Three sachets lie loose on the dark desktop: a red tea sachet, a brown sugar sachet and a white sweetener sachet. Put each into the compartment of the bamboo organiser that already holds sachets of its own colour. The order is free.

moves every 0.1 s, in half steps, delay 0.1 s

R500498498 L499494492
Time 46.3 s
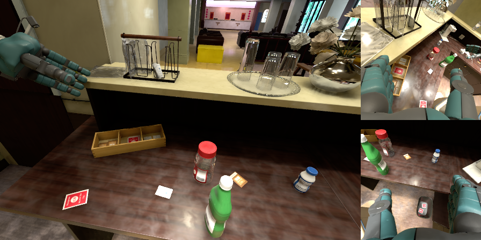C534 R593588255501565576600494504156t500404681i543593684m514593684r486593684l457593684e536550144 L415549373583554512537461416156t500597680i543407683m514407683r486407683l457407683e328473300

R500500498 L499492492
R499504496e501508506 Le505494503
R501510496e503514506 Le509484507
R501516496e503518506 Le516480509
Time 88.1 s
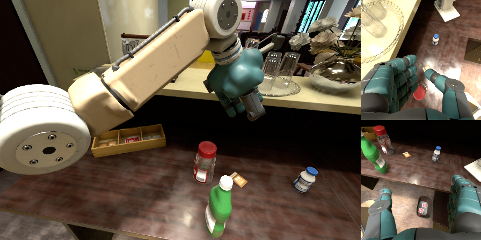C534 R594593255501565576600494504156t500404681i543593684m514593684r486593684l457593684e536555143 L552556349551584521520512403020t500524680i543479683m514479683r486479683l457479683e451537294

L566444481491496518500
L553448479493494515500
L541454477494494513500
L525466480497496509500
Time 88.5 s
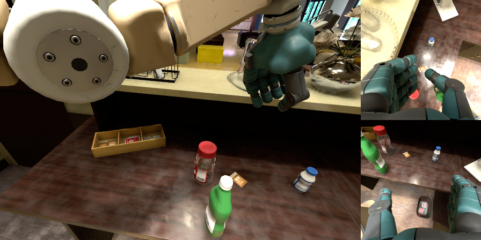C534 R594593255501565576600494504156t500404681i543593684m514593684r486593684l457593684e536555143 L567546345537591516522508403020t500524680i543479683m514479683r486479683l457479683e469509296

L510476486499498504500
L499488492
hold
L489498496500500500500
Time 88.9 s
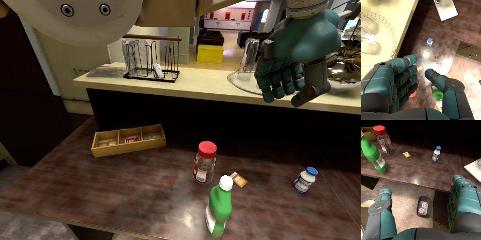C534 R594593255501565576600494504156t500404681i543593684m514593684r486593684l457593684e536555143 L571542343534593515523508403020t500524680i543479683m514479683r486479683l457479683e475493294

hold
hold
hold
hold
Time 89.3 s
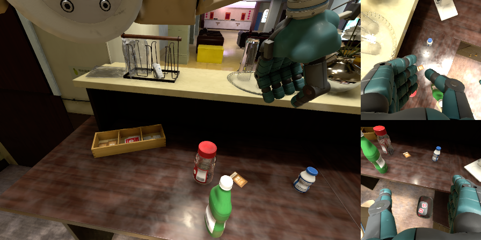C534 R594593255501565576600494504156t500404681i543593684m514593684r486593684l457593684e536555143 L571542343533593515523508403020t500524680i543479683m514479683r486479683l457479683e475492294

hold
L489498496
L489502496
R496494501e508506511 L489504496e504492497
Re512510508 L489508494e504500497
L489512496e504498497
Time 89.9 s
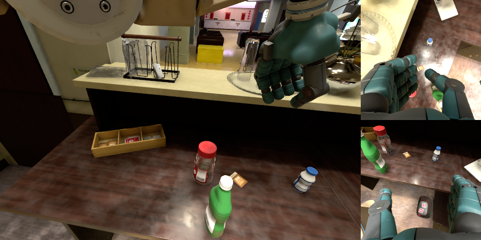C534 R594593255501565576600494504156t500404681i543593684m514593684r486593684l457593684e536556143 L571543343534593516523508403020t500524680i543479683m514479683r486479683l457479683e475493294

L489512496
Re512508508 L487516496e504500497
Re512510508 L489516496e504506497
Re515518506 L489526494e506510497
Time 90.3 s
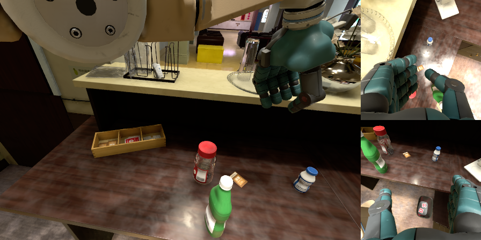C534 R594592255501565576600494504156t500404681i543593684m514593684r486593684l457593684e537558142 L571546343534593516523508403020t500524680i543479683m514479683r486479683l457479683e475497294

Re517518505 L491526493e506510497
Re517518505 L491526495e506512497
Re517520505 L489528496e506514497
Re519520505 L489532496e506518497
